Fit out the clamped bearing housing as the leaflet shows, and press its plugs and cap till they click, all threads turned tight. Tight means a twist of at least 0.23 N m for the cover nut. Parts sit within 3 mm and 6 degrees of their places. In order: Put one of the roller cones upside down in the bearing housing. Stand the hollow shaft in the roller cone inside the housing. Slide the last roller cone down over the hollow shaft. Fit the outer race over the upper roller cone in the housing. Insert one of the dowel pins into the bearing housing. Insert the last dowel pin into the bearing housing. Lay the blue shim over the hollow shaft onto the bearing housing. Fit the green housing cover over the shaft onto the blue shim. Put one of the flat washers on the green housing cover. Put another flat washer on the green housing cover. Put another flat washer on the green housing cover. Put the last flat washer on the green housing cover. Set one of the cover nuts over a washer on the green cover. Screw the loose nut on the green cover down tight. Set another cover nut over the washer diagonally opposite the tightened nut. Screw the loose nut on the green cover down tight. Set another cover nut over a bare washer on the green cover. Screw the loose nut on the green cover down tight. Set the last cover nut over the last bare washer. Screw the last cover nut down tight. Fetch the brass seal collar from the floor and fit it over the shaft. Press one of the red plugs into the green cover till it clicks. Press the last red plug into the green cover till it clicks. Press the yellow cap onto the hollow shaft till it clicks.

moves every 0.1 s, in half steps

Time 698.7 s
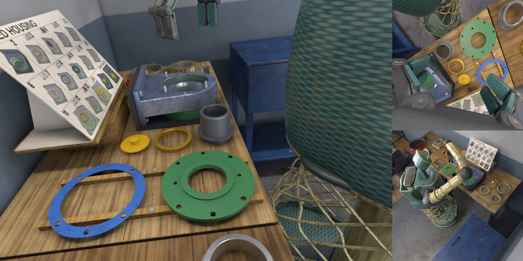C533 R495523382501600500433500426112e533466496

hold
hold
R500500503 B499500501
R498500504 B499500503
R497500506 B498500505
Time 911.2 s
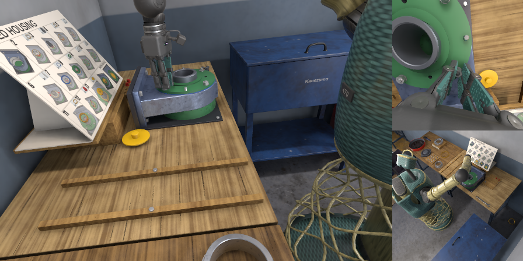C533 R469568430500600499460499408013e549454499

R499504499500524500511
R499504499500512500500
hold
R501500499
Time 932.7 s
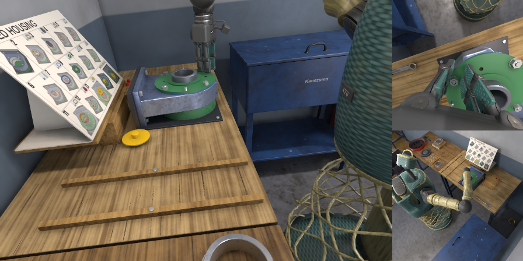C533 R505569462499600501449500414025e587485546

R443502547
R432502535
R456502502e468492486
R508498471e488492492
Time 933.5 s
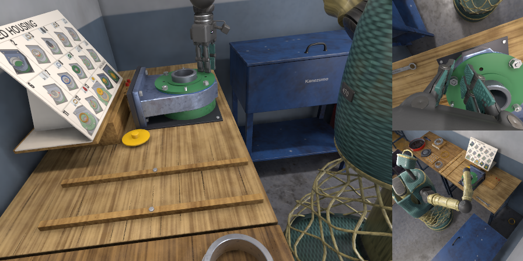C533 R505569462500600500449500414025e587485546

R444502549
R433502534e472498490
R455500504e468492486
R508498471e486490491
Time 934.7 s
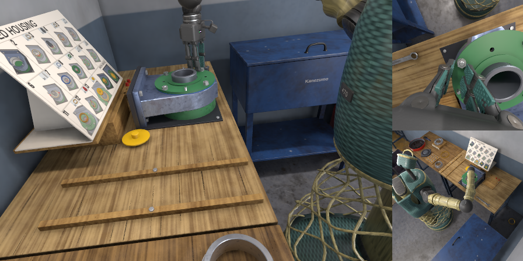C533 R495569469501600499449500414025e584486545

R500498494
R499500496
hold
hold
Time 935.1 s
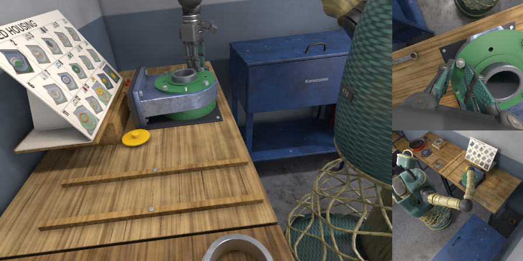C533 R495569468500600500449500414025e583485545

hold
R519496485
R534498477
R526498484
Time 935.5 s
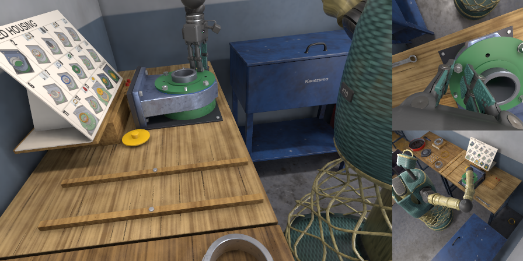C533 R498569466500600500449500414025e585484545

R509498495500500500476
hold
hold
hold
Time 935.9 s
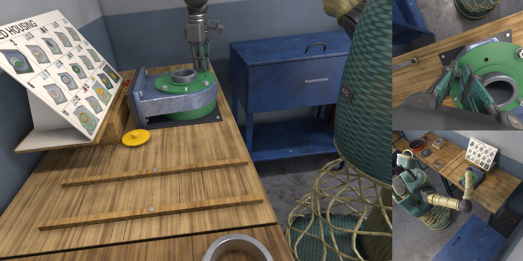C533 R500569465500600500449500414013e585484545

hold
hold
R500500497500514500500
R500500497500530500500e500498500
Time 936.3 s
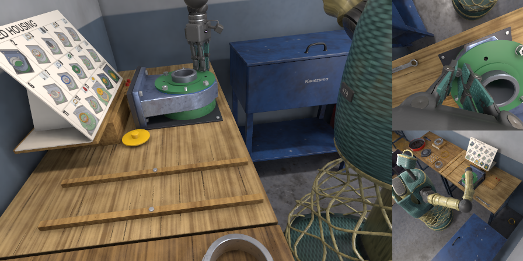C533 R500569465500600500443500418013e585484545

R500500497500536500500
R500500497500538500500
R500498497500538500500
R500498497499536501500
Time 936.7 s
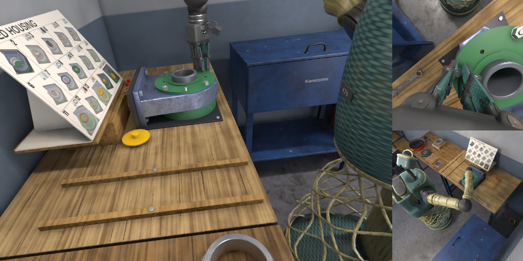C533 R500569465500600500425500433013e585482544

R500498497499528501500e501498499
R500498497500520500500
R499498499500516500500
R500498497500498500500
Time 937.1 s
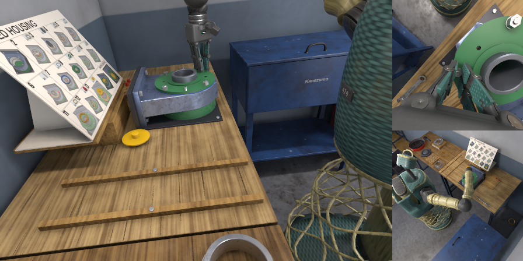C533 R500569465500600500416500446013e585482544

hold
hold
hold
hold
R500500497500512500500
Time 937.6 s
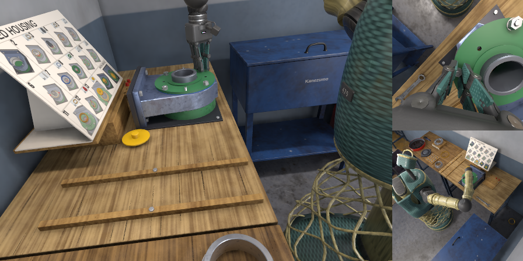C533 R500569465500600500417500444013e585481544

R500498497500522500500
R500498497500516500500
hold
hold
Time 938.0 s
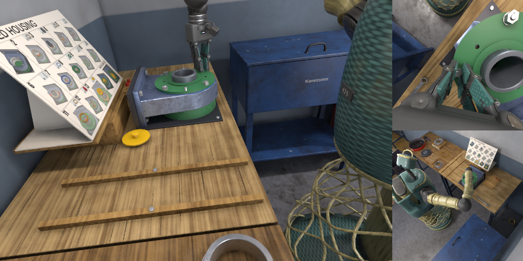C533 R500569465500600500413500451013e585480543

R500498497500504500513
hold
hold
R500500500
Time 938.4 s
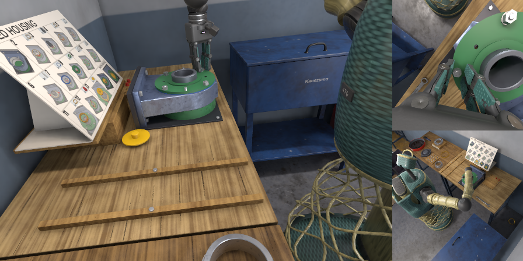C533 R500569465500600500412500453026e585480543

hold
hold
hold
R501484499e506504503
R501466499500500500508
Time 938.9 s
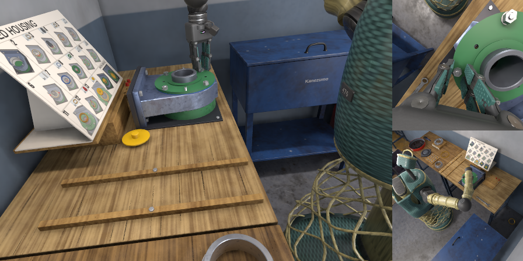C533 R500568465500600500412500453026e586480544

R508452500500502500500
R520446501500508500500
R544446500500520500500e545498513
R564450504500530500500
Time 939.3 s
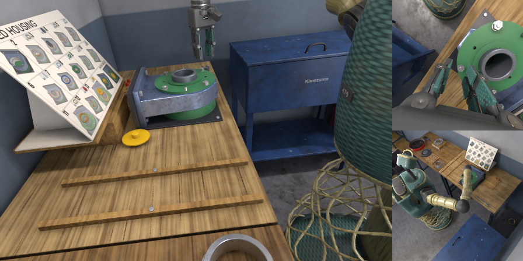C533 R504557465500600500409500459034e593479545

R573454506500534500500
R575458505500534500500e563530527
R559466503499526499500e541546527
R540480502500518497500e522534518
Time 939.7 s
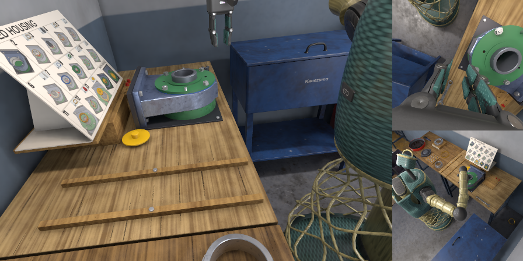C533 R518548466499600500402499480034e606485551

R517492501
hold
hold
hold
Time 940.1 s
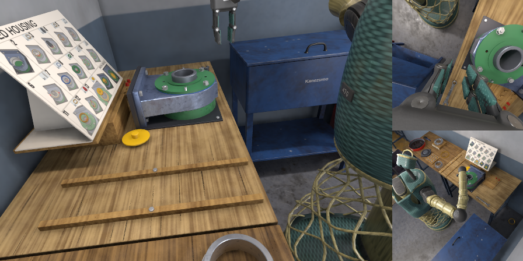C533 R522546467500600500401500485034e607487551

R500500500
hold
B500500502
B500500508
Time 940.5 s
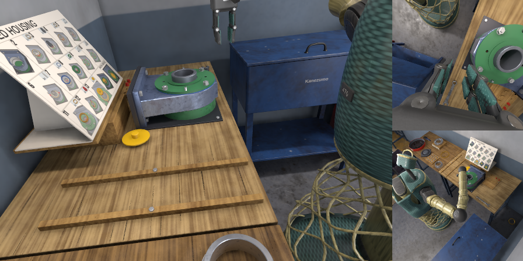C533 R522546467500600500401500485034e606486551

B500500518
B500500528
B500500536
B500500545
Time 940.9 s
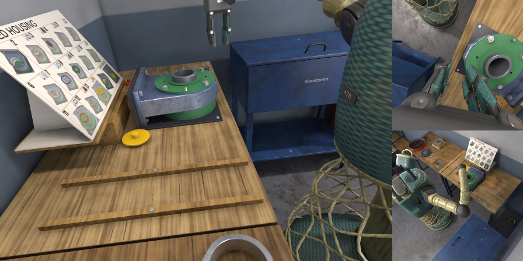C533 R515546458500600500403500477034e593487549

R499500496 B500500553
B500500559
B500500565
B500500570
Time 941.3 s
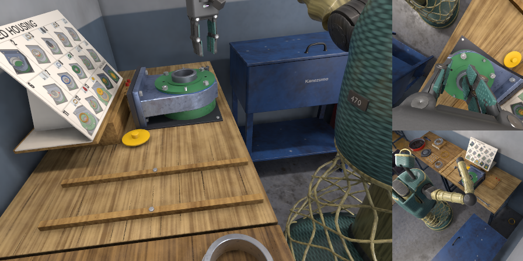C533 R502547435500600500408500461034e563486538

B500500575
B500500578
R500498497 B500500581
B500500582
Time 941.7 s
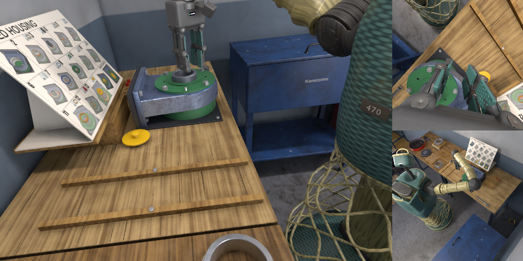C533 R492546402500600500420500440034e527486517

B500500581
B500500581
B500500577
B500500574
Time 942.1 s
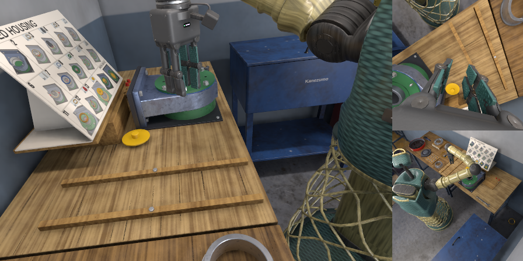C533 R489546367500600500436500423034e496486487

B500500571
B501500565
B501500557
R501500501 B500500550
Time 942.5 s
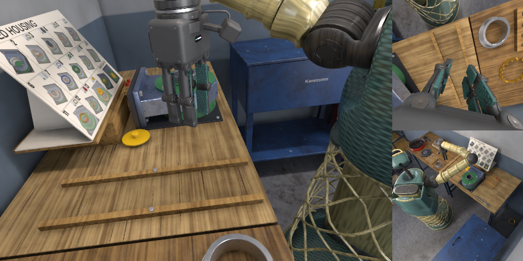C533 R494546338500600501453500412034e477486457

B500500543
B500500535
R500500500 B500500525
B500500516
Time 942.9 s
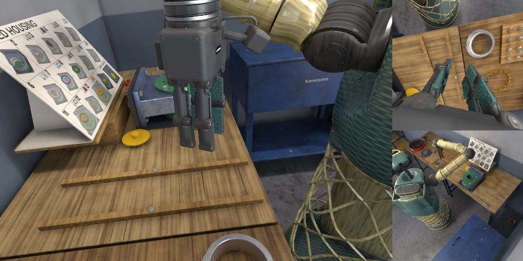C533 R499547323500600501463500407034e469486439

R500498503 B500500507
R500498503 B496500501
B488500497
B479500494
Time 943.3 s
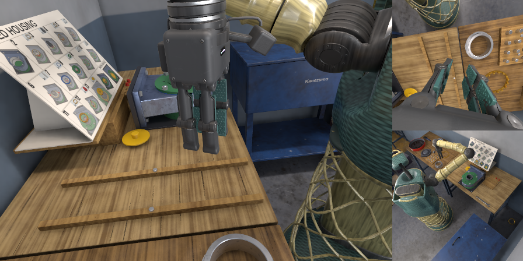C533 R500547324500600501464501407034e470486440

B470500491
B461500488
B454501486
B447501485
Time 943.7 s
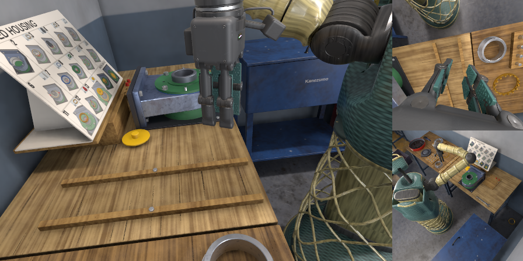C533 R508547341500600500461500408034e481486458

B441501485
B436501484
B433501483
B431501483
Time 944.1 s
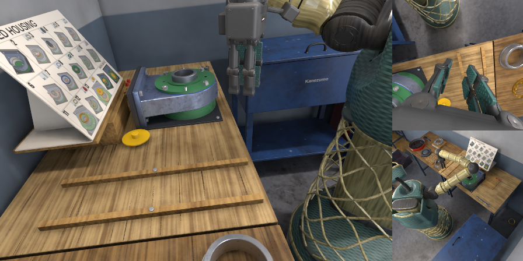C533 R524546369500600500456500410034e502487487

B431501482
B431501482
B432501482
B436501483
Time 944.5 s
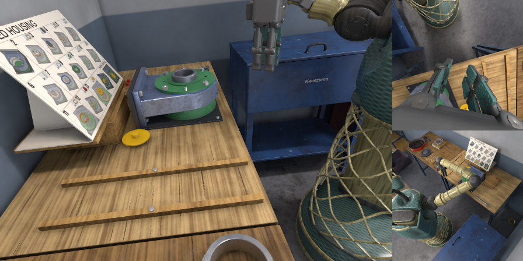C533 R542546399500600500452500412034e527487517

B440501484
B446501486
B452501488
B460501490
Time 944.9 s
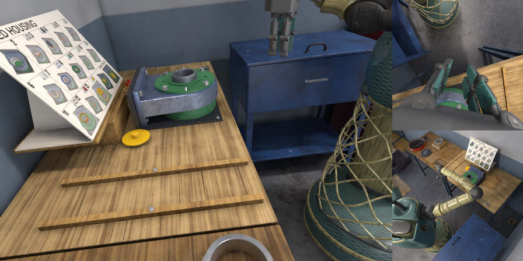C533 R558546422500600500448500415034e548487541

B468500492
B477500495
B487500496
hold
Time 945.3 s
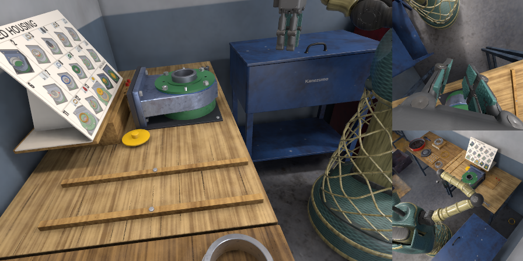C533 R565546432500600500446500416034e557487551

hold
hold
hold
hold
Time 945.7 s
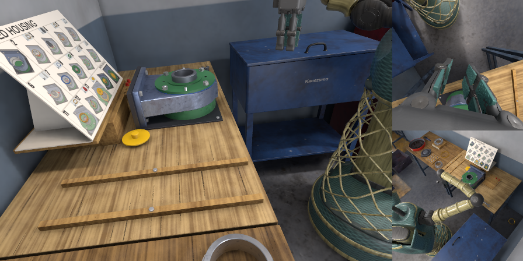C533 R565546432500600500446500416034e557487551

hold
R502506496
R502512493500498497500
R505520490
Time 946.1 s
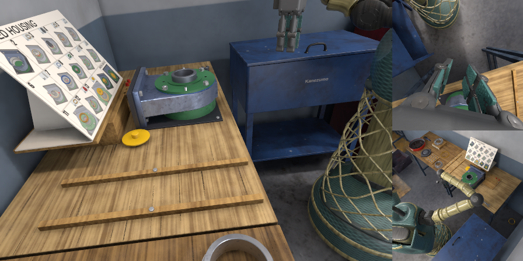C533 R565548431501600500447501415034e557486550

R506528486502496496500e495488486
R508538482500494494500e495482477
R509546481502494493500e493482474
R509552481502496493500e491484470
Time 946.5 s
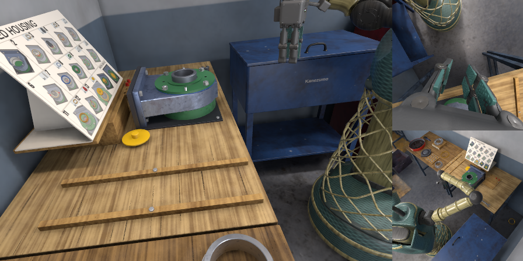C533 R566556427505600502450504414034e555483545

R512560481500494492500e490482466
R515568481499494490500e489482461
R516576482500494489500e488480454
R518582484500494489500e487482450
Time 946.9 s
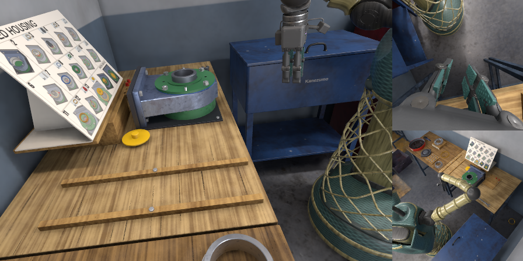C533 R569571424512599503454508412034e553479536

R519586488500492489500e485482446
R523594493500492489500e484482438
R524598497500494489500e484484436
R525600504500496489500e485488433
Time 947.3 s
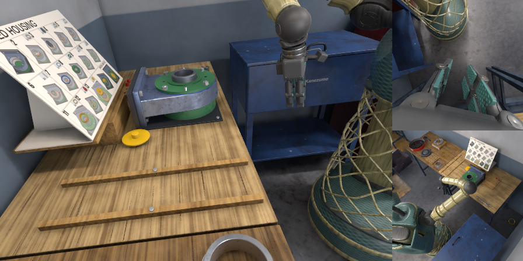C533 R574591422521598505460513409034e550475523

R528604513498496489500e486488429
R528604518499494490500e485490424
R527604527499494490500e484494417
R527604535500496492500e485498413
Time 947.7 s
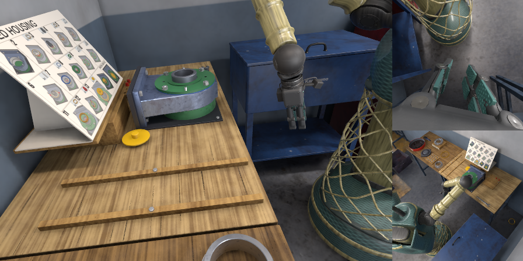C533 R580614426529596506464516408034e546473505

R525600542499498493500e488500410
R523596549499496496500e490506406
R522590556500496497500e492510402
R520586563499496499500e493514401
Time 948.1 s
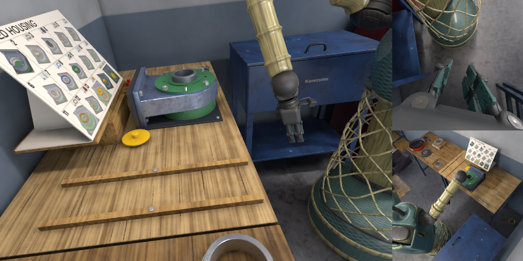C533 R585636437533594506467518407034e543475484

R515578567497496500500e496518401
R511568571499494501500e500522400
R505562574500494503500e503528397
R502556577500494506500
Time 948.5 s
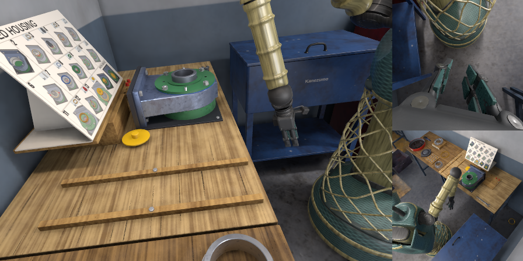C533 R587652452532594506471516406034e543480464

R497546576498492507500
R494536573498490507500
R490530572500488508500e516542396
R484522566498488510500e520546398
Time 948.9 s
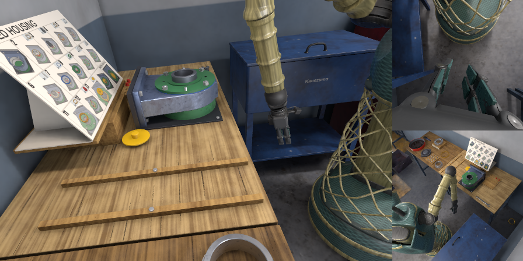C533 R586661468527596506477513404034e544489444

R480514564498488510500e523548403
R478508558498486510500e524550410
R477504551497484511500e525552415
R475498544497484511500e528550418
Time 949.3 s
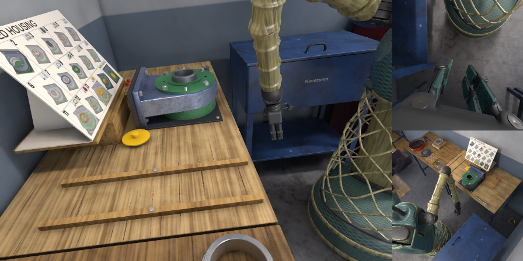C533 R581663481519598506486509401034e549499426

R474494540497484511500e529552425
R473490533497484511500e530550432
R473490527497484511500e530548435
R475488520497484508500e529544443
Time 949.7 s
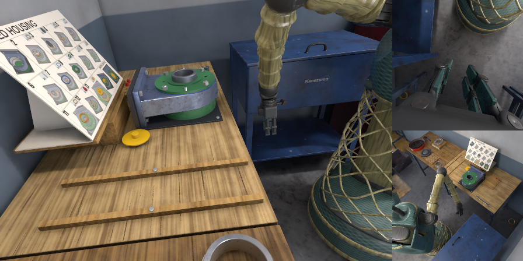C533 R576661488512599505496505400034e555510411

R477486516497484508500e529544449
R478486512497486508500e526536454
R480486508497488508500e524534461
R481488503495488507500e523534466
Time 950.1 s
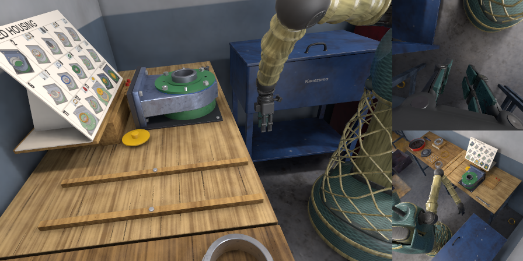C533 R570658491504600503508502400034e560518402

R484488501497488506500e523528468
R487490501498490504500e518520475
R489490500498492504500e515516481
R492492500497494503500e511514485
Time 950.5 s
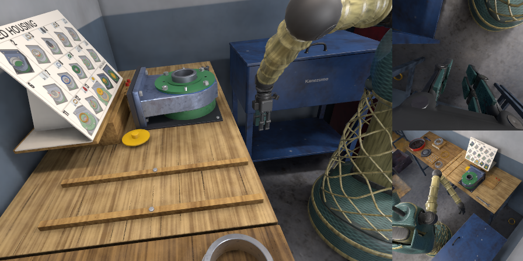C533 R567655492501600501516501401034e564523397

R496496498499496501500e507510490
R497498500e504508496
hold
hold
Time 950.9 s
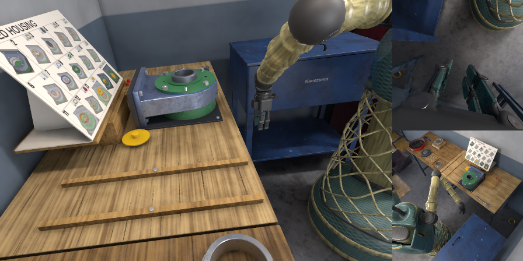C533 R566655492500600500517500402034e565524395

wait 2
R500506500
R500512500e500514500
R500520500e501522499
R501524499e501526501
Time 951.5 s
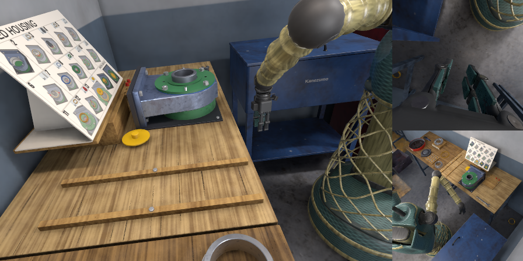C533 R566658492500600500517500402034e565527395

R501530499e500530503
R500536500e500538500
R500542500e499542501
R500546500e497544503
